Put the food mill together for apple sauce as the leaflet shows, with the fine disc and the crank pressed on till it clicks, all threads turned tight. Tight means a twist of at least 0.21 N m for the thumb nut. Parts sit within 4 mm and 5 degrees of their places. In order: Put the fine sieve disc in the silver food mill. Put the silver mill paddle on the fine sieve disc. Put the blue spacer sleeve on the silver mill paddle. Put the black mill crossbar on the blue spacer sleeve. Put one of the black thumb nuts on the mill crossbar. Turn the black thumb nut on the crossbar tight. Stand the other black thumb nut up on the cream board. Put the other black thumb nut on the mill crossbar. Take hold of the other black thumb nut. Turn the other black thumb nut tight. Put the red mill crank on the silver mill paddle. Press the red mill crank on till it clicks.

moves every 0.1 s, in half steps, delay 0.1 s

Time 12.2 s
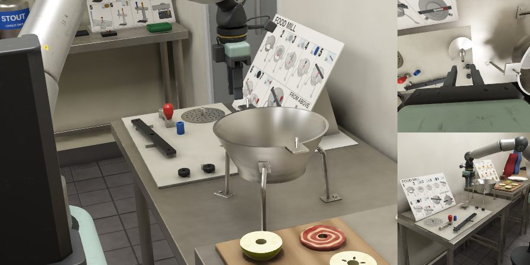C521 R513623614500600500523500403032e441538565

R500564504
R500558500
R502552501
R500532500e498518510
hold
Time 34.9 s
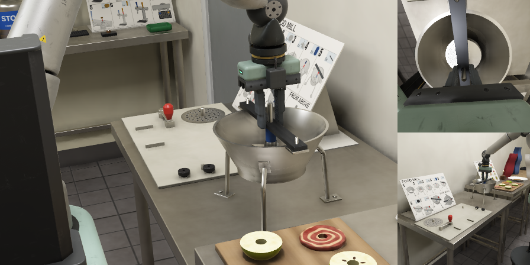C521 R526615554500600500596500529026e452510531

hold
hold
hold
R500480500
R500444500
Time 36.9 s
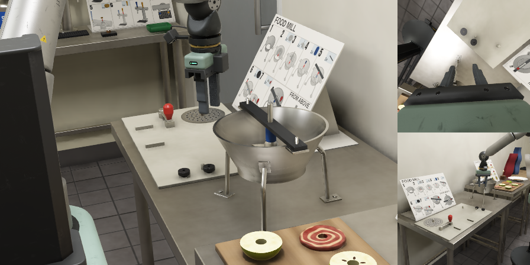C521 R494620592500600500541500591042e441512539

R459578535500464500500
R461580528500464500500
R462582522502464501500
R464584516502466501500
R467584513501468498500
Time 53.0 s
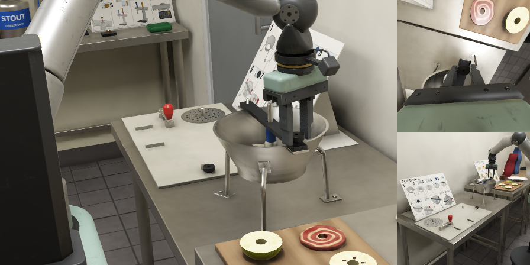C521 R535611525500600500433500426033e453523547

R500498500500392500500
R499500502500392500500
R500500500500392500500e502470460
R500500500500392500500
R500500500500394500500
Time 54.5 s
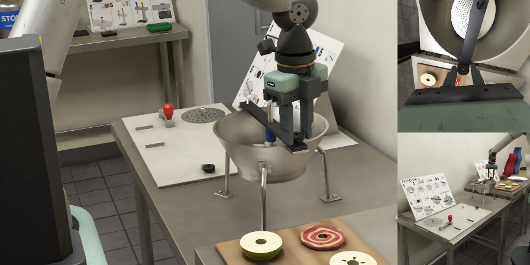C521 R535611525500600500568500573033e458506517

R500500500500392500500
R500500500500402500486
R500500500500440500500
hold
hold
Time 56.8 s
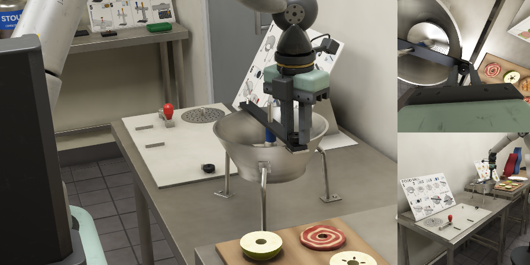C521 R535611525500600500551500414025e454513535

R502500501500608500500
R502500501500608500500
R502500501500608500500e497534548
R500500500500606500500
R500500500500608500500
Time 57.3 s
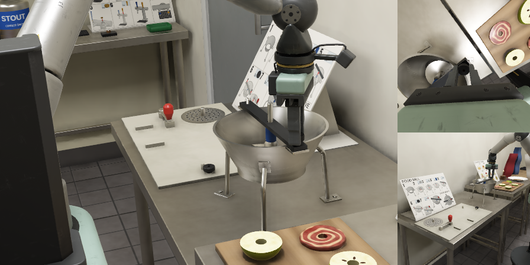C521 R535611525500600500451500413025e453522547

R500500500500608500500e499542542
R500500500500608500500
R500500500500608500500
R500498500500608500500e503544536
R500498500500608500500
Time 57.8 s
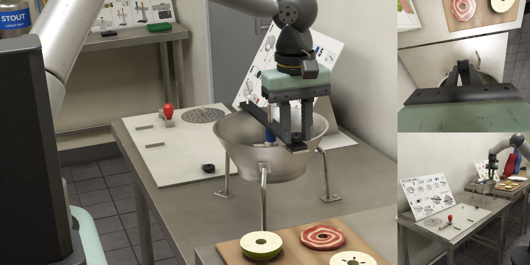C521 R535611525500600500400500498025e453533557

R500498500500608500500
R500498500500608500500e504544527
R500498500500608500500
R500498500500600500510
R500500500500560500508
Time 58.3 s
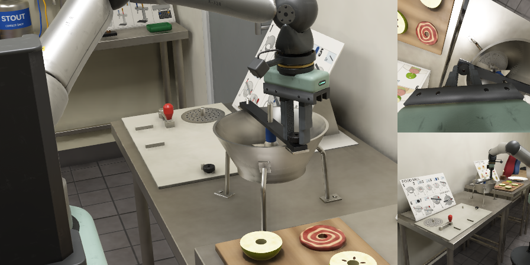C521 R535611525500600500448500585025e454544564

R500500500500510500500e502508505
R499500497499456502500e500490496
R498500499499412502500
R500500500500394500500e494460476
R500500500500392500500
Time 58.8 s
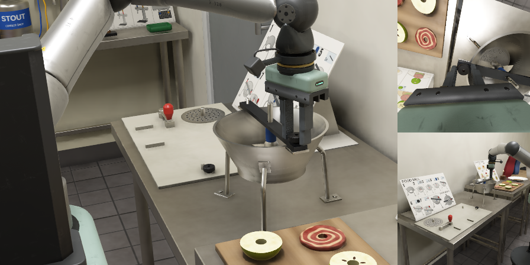C521 R535611525500600500426500567033e454540561

R500500500500392500500
R501500498500392500500e496460471
R500500500500392500500
R499500502500392500500e498460467
R500498500500394500500
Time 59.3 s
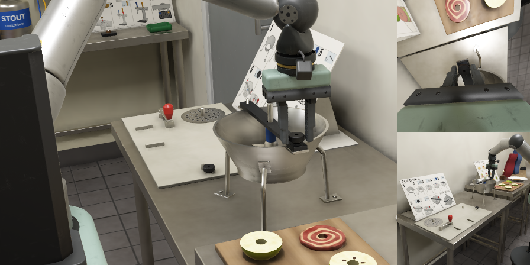C521 R535611525500600500405500469033e453528552

R500500500500394500500
R501500498500392500500e500464461
R501500498500392500500
R500500500500392500500
R500498500500392500500e502470460
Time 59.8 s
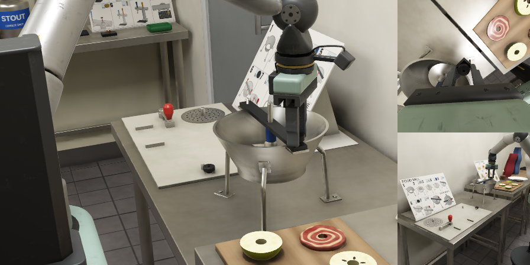C521 R535612525500600500478500402033e454517541

R500498500500394500500
R499500502500392500500
R500500500500392500500
R500500500500394500500e505482465
R500500500500392500500
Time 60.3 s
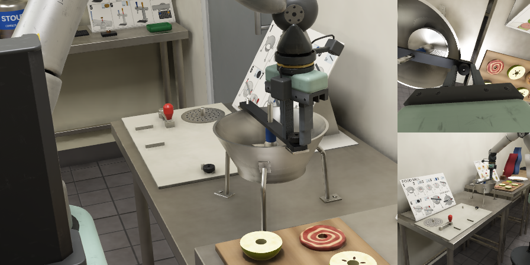C521 R535611525500600500573500432033e455511530

R500500500500392500500
R500500500500392500500
R500500500500392500500
R500498500500392500500
R500500500500394500500e503492475
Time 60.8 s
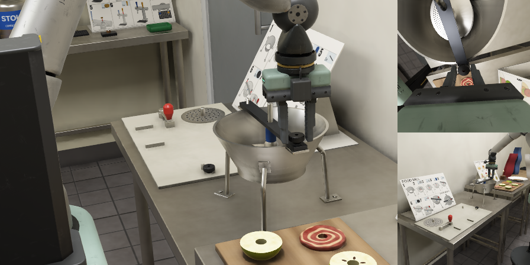C521 R535611525500600500596500530033e458507519

R500500500501394498500
R500500500500392500500
R500500500500392500500
R500500500500400500486
R500500500500440500500
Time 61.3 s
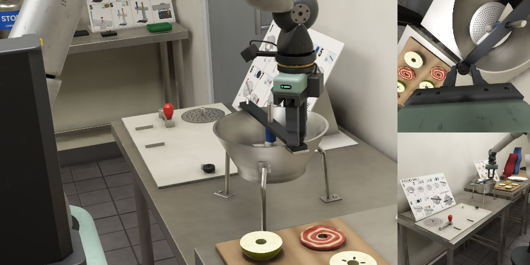C521 R535611525500600500524500597033e459505512

hold
hold
R500500500500502500492
hold
hold
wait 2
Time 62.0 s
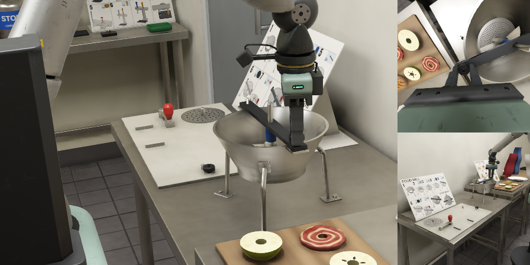C521 R535611525500600500507500600026e459505512

R500500500500546500500
R500500500500592500500
R500500500500606500500
R500500500500608500500
R500500500500608500500
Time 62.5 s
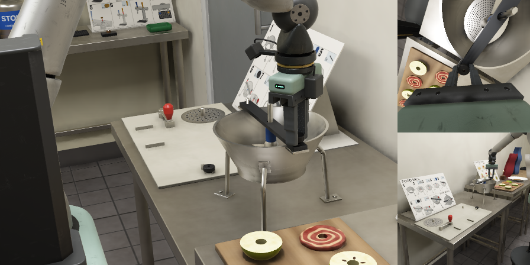C521 R535611525500600500574500567026e458506516

R500500500500608500500
R500500500500608500500
R500500500500608500500e491512535
R500500500500608500500
R500500500500608500500
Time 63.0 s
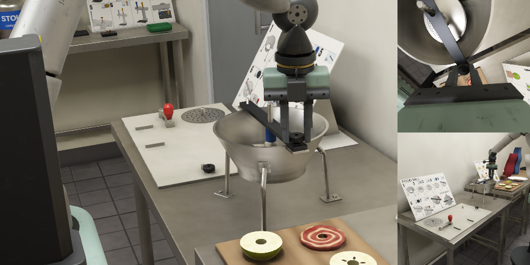C521 R535611525500600500595500470026e456509525

R502500501500608500500
R502500501500608500500
R502500501500608500500e494520545
R500500500500608500500
R500500500500606500504
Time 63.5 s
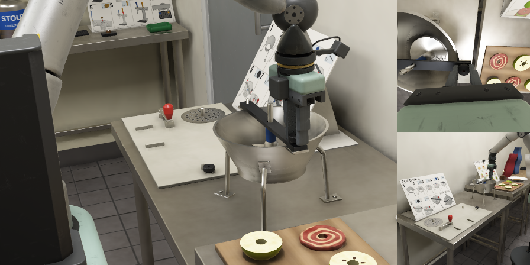C521 R535611525500600501521500402025e454514535

R500500500500608500500
R500500500500608500500e495534547
R500500500500608500500
R500500500500608500500
R500500500500606500500e499538542
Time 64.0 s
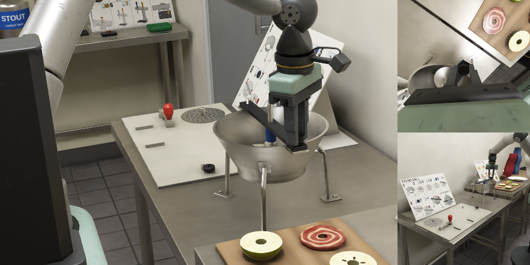C521 R535611525500600500426500432025e453522547

R500500500500606500500
R499500502500608500500
R499500502500608500500e503544537
R499500502500608500500
R500500500500608500500
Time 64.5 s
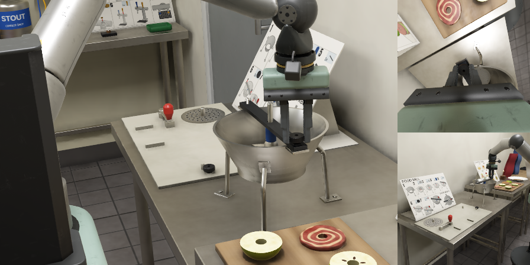C521 R535612525500600500404500529025e453534558

R502500501500608500500e506544530
R502500501500608500500
R502500501500600500510e506542524
R502500501500560500508
R500500500500510500500
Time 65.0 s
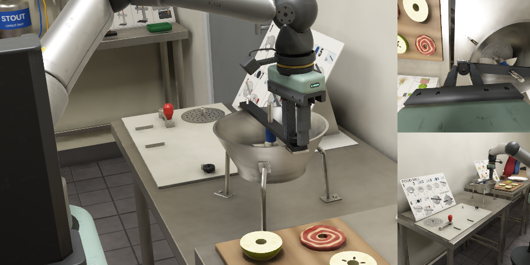C521 R535611525500600500462500593034e454544564

R499500497500456500500
R500500500500412500500e496468481
R500500500500394500500
R500500500500394500500
R501500498500394500500e496460471
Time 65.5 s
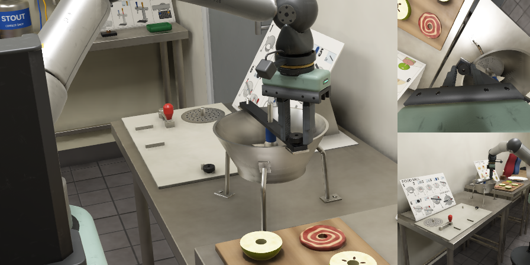C521 R535612525500600500409500541033e453535559

R500500500500392500500
R499500502500392500500
R500498500500392500500e498460467
R501500498500392500500
R500500500500394500500
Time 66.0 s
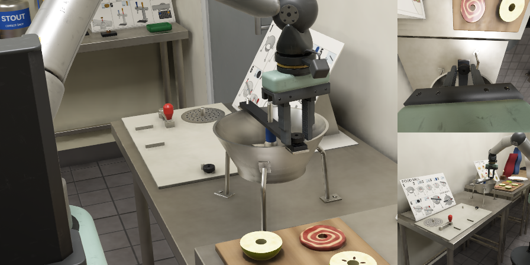C521 R535612525500600500418500442033e453524549

R500500500500394500500e500466461
R500500500500392500500
R500500500500392500500
R501498498500394500500
R500500500498394499500e504478463
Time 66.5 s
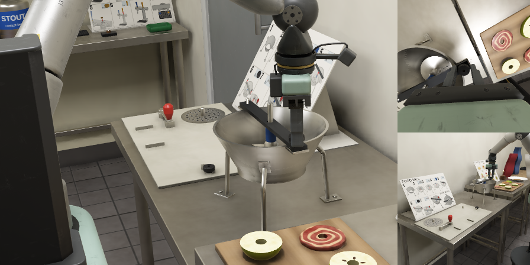C521 R535612525500600500508500400033e454515537

R499500502500394500500
R497500501500392500500
R501498498500392500500
R500500500500394500500e506486468
R502500501500394500500
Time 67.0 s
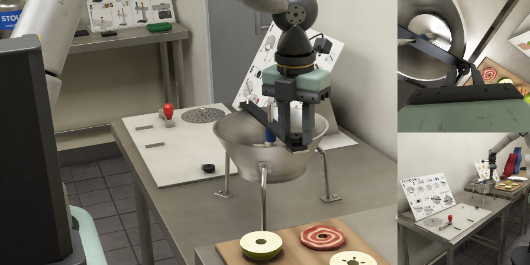C521 R535612525500600500590500456033e456509526

R500500500500392500500
R501498498500394500500
R500500500500394500500
R499500502500400500486
R500500500500440500500
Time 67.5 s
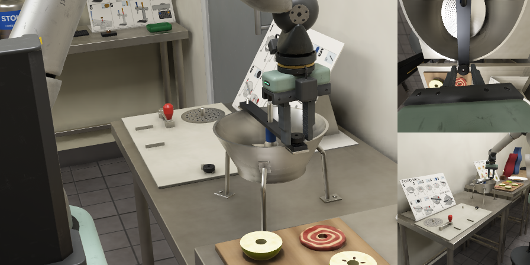C521 R535612525500600500585500553028e458507517

hold
R500500500500498500500
hold
R500500500500502500493
R500500500500502500504
hold
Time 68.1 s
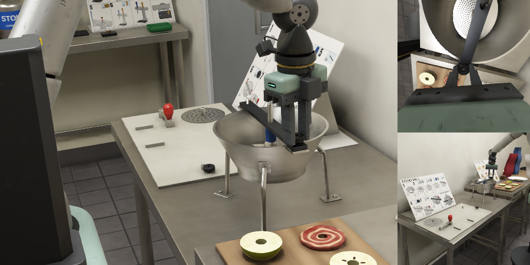C521 R535612525500600500580500560025e458506517

hold
R500500500500544500500e495504519
R500500500500590500500
R500500500500604500500
R500500500500604500500
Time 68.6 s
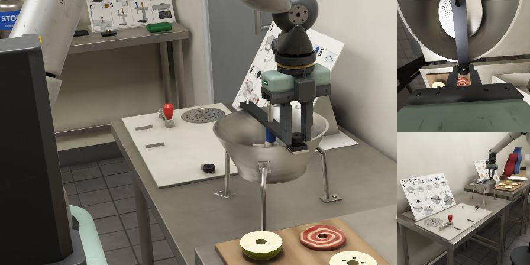C521 R535612525500600500599500510025e457508521

R502500501500606500500
R502500501500606500500
R502500501500604500500e491516539
R502500501500604500500
R502500501500604500500
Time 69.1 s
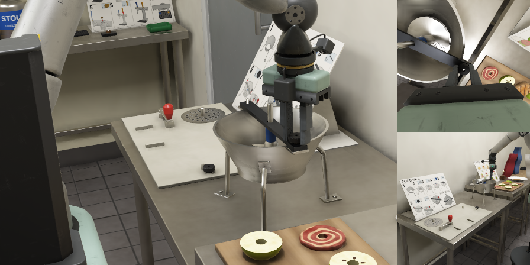C521 R535612525500600500561500421025e455512531

R502500501500604500500
R502500501500604500500e495526545
R502500501500606500500
R502500501500606500500
R502500501500604500500
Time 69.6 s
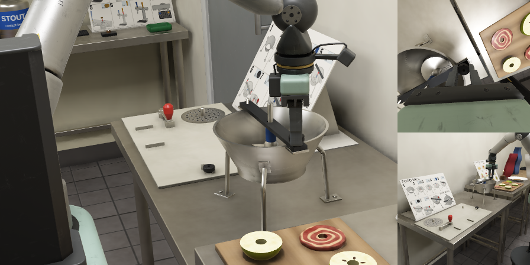C521 R535612525500600500465500406025e453518542

R502500501500604500500e497538546
R500500500500604500500
R500500500500606500500
R501500498500606500500
R500500500500604500500e502544539
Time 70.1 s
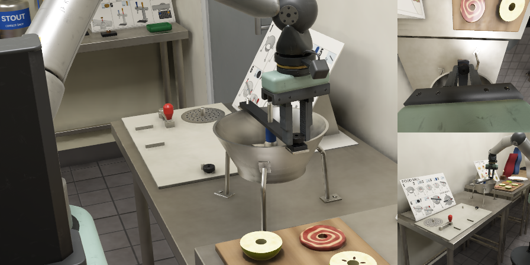C521 R535612525500600501402500479025e453528553

R500500500500598500500
R500500500498562499500
R501500498500524500500
hold
hold
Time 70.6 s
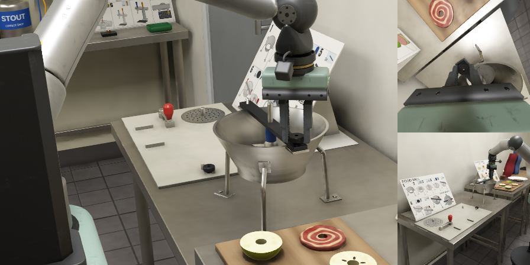C521 R535612525500600501403500526026e453534558

R501500498500524500500
R501500498500548500500
R500500500500556500490e502528518
R500500500500554500500
R500500500500544500500
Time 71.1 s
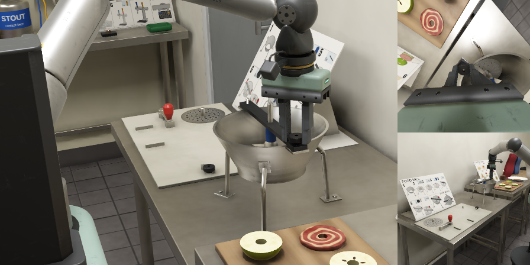C521 R535612525500600500420500560027e454538561

R500500500500532500515
R500500500500516500500
hold
hold
R500500500498494499500
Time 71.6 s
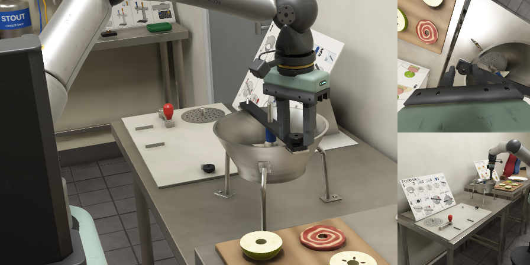C521 R535612525500600501429500571042e454540561

R500500500498454499500
R497496501500420500500e495468481
R490468509502438501500
R479444522500470500500
R456450543500480500500
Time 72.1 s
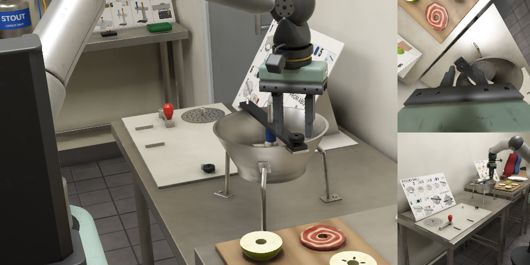C521 R533605527500600500406500533042e449532558

R437470564499476502500e421480510
R433484575499472502500e416488513
R436490578500470500500e418490507
R441498580500470500500e425494506
R445504586500470500500e436500505
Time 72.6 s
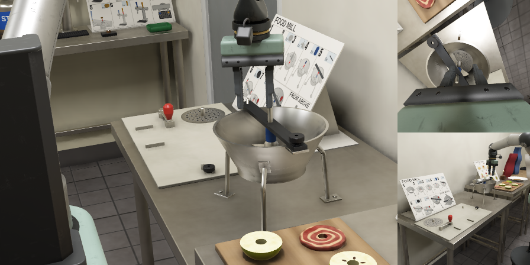C521 R515600547500600500400500507042e427528560

R449512588500470500500e444504506
R451516588500470500500e453506505
R455522590499470502500e461510506
R460528587500468500500e469514509
R464542583502468501500e475520514
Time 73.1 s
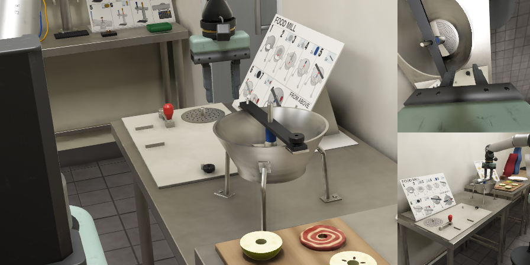C521 R502606572500600500403500477042e413530562

R471558577502468501500
R478572569500468500500
R485578561500470500500
R490584554502470501500
R493586553502470501500e511546528
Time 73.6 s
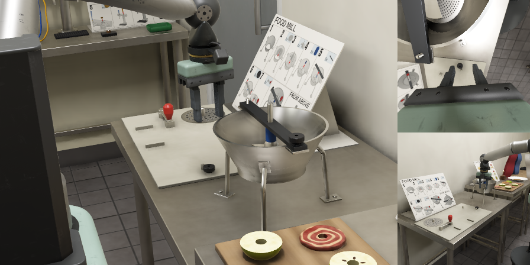C521 R496626590500600500414500449042e413539568

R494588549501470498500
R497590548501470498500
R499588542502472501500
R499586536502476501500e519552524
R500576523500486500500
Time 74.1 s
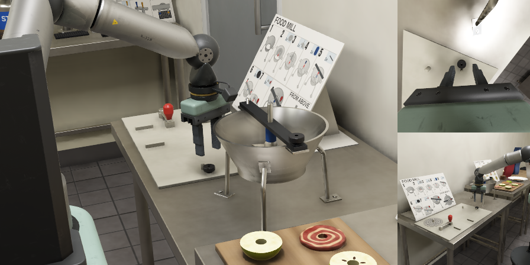C521 R495650602500600500431500428042e418554575

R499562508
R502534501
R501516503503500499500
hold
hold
